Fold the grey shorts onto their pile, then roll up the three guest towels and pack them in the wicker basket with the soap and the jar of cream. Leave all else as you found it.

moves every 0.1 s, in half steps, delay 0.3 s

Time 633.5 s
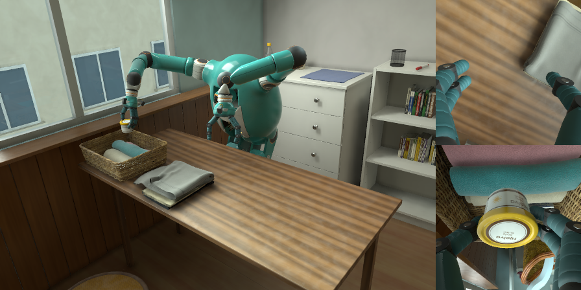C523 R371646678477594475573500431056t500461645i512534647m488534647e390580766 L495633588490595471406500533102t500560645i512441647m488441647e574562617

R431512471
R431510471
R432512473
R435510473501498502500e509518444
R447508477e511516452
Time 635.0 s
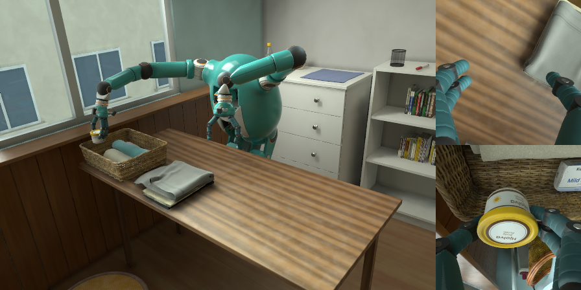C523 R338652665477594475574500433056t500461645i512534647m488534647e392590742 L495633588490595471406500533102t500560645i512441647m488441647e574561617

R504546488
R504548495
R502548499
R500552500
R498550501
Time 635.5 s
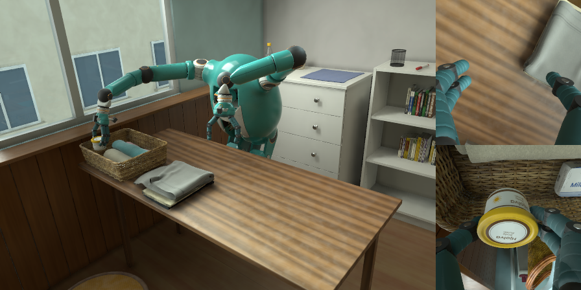C523 R339663661477594475574500433056t500461645i512534647m488534647e393597738 L495633588490595471406500533102t500560645i512441647m488441647e574561617

R500548500
R500540500
R500528500
R500514500
R500504500
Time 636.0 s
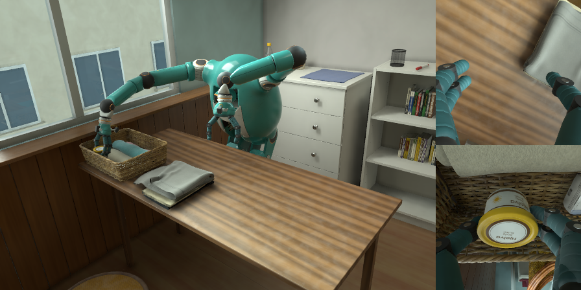C523 R339676661477594475574500433056t500461645i512534647m488534647e394604736 L495633588490595471406500533102t500560645i512441647m488441647e574561617

hold
hold
R500500500
R500502500
R502504499
R502506499
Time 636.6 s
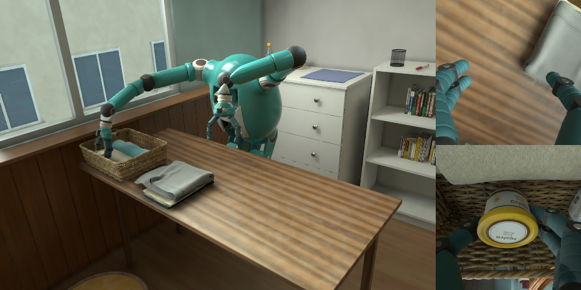C523 R339679661477594475574500433056t500461645i512534647m488534647e394606736 L495633588490595471406500533102t500560645i512441647m488441647e574561617

R500506500
R501506502
R503506501
R501506502
R500506500
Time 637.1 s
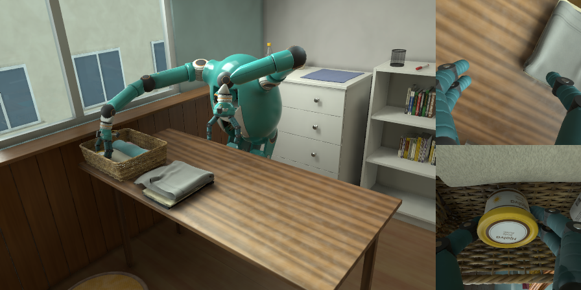C523 R340681661477594474574500433056t500461645i512534647m488534647e394607736 L495633588490595471406500533102t500560645i512441647m488441647e574561617

R500504500
R502504499
R502506499e501496494
R502506499e501496494
R500506500
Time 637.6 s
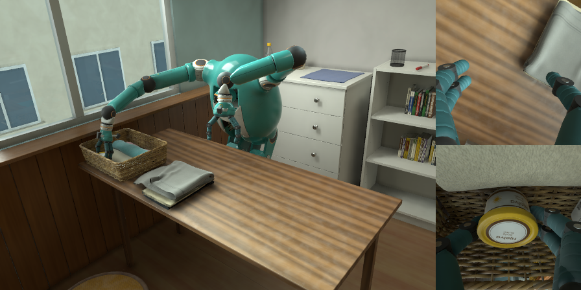C523 R340682661477594475574500433056t500461645i512534647m488534647e394608735 L495633588490595471406500533102t500560645i512441647m488441647e574561617

R501508502
R500500500
hold
R500500500
hold
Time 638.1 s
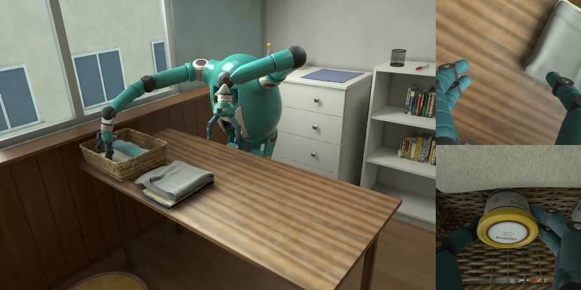C523 R340683661477594474574500433056t500461645i512534646m488533647e394607735 L495633588490595471406500533102t500560645i512441647m488441647e574561617

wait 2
Rt500509499i500491498m500492498
Rt500503500i500497500m500498500
Rt500499500i500501500m500501500
Rt500498500i500502500m500502500
Rt500497500i500503500m500503500
Rt500496500i500505500m500505500
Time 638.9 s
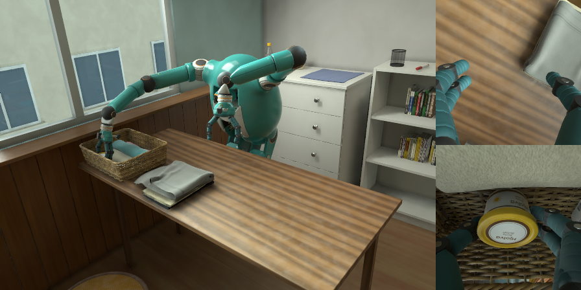C523 R340683661477594474574500433057t500460645i512535647m488534647e394607735 L495633588490595471406500533102t500560645i512441647m488441647e574561617

Rt500487500i500514500m500515500
Ri500514500m500515500
Rt500493500
hold
hold
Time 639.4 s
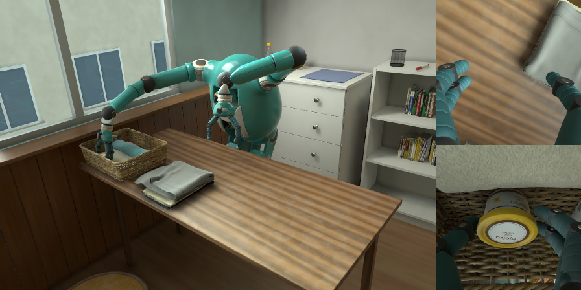C523 R340683661477594475574500433082t500448645i512547647m488547647e394607735 L495633588490595471406500533102t500560645i512441647m488441647e574561617

hold
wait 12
R500478500
R501456502
R501442502
R501446502
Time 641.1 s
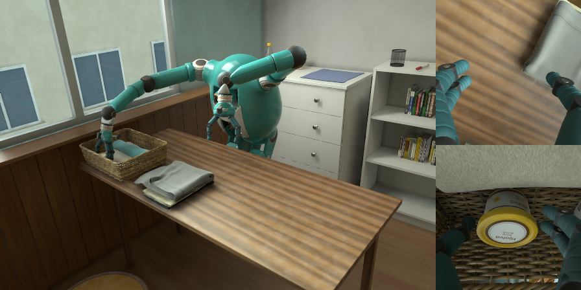C523 R340682661477594475574500433088t500447645i512551647m488552647e394606735 L495633588490595471406500533102t500560645i512441647m488441647e574561617

R500446500
R502450499
R500468500
R501488502
hold
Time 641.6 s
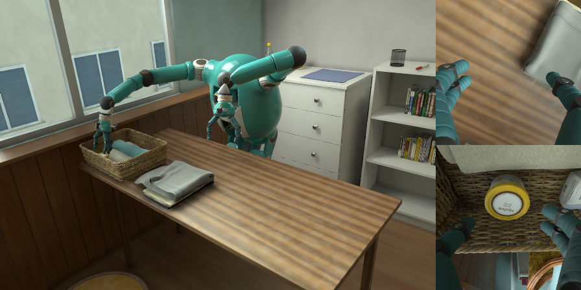C523 R340667661477594474574500433088t500447645i512551647m488552647e392598739 L495633588490595471406500533102t500560645i512441647m488441647e574561617

hold
R501484502t500497500i500503500m500503500
R504464502t500489500i500512500m500511500
R508442504t500481500i500519500m500519500e497462514
R513432508t500484501i500515501m500515501
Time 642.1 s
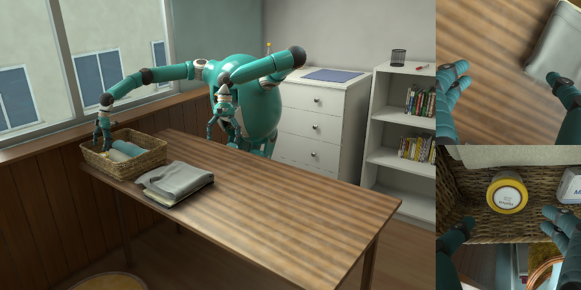C523 R340664662477594475574500433089t500446645i512552647m488552647e392597740 L495633588490595471406500533102t500560645i512441647m488441647e574561617

R517430511502500499500i500512499m500512499
R519436511502500496500t500495500
R523442509506500494500
R527446509511500491500i500501500m500501500
R533450510512500490500
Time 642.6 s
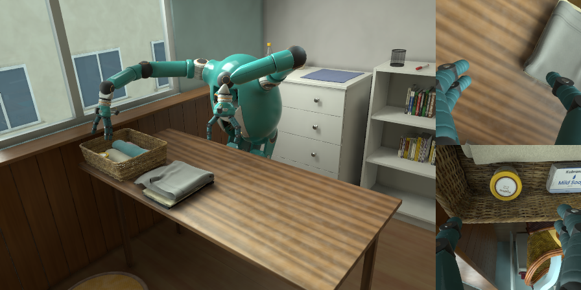C523 R344647664478594475574500433126t500427646i512573647m488573647e391587744 L495633588490595471406500533102t500560645i512441647m488441647e574561617

R538450511512500490500
R544452509512500490500e509468492
R549452509512500490500e510468493
R554456510514500488500e510472489
R559458509513500487500
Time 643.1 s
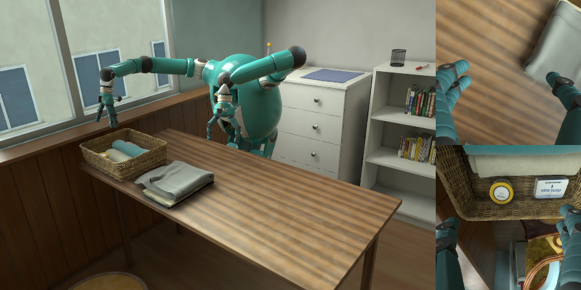C523 R354634667486598485574500433126t500425646i512574647m488574647e393580743 L495633588490595471406500533102t500560645i512441647m488441647e574561617

R566460509511502488500
R570462509512500490500
R576466510512500490500
R579472511512500490500
R583474510512500490500
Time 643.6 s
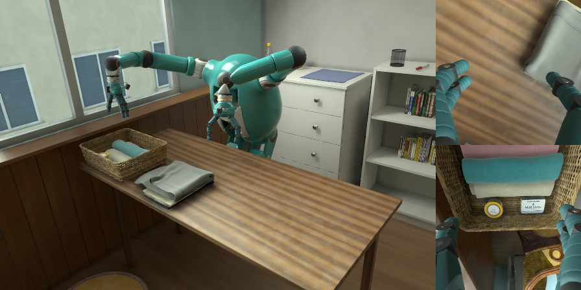C523 R370622669496600496574500433126t500425646i512574647m488574647e395573742 L495633588490595471406500533102t500560645i512441647m488441647e573561617

R585478509511500488500e508480495
R572486508510500489500
R552490506507500493500
R528496503
hold
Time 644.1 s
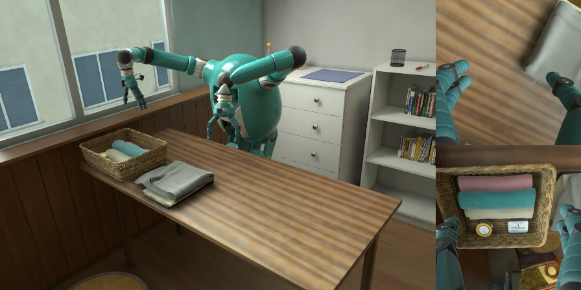C523 R392616672505600506574500433126t500425646i512574647m488574647e397568742 L495633588490595471406500533102t500560645i512441647m488441647e574561618

R500500500502500499500
hold
hold
hold
hold
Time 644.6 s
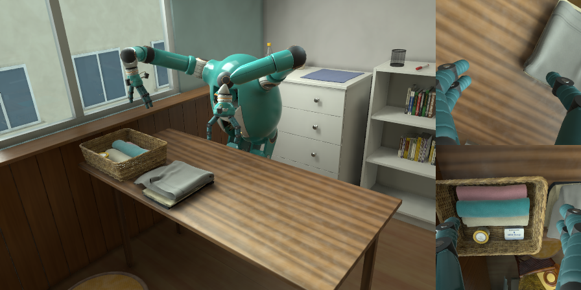C523 R396615672507599508574500433126t500425646i512574647m488574647e397568741 L495633588490595471406500533102t500560645i512441647m488441647e574561617

hold
hold
hold
hold
hold
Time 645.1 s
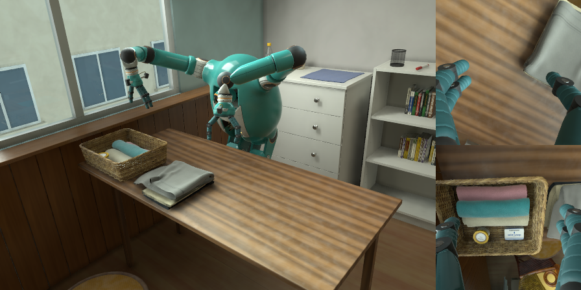C523 R396615672507599508574500433126t500425646i512574647m488574647e397568741 L495633588490595471406500533102t500560645i512441647m488441647e574561618

hold
hold
hold
hold
hold
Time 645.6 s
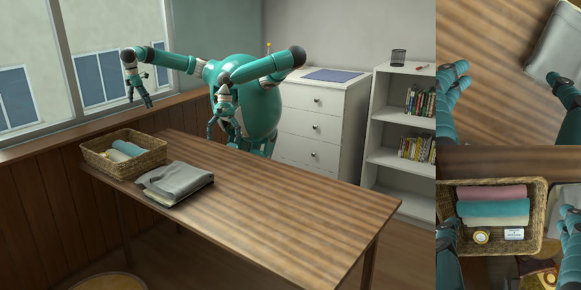C523 R396615672507599508574500433126t500425646i512574647m488574647e397568741 L495633588490595471406500533102t500560645i512441647m488441647e574561618

done
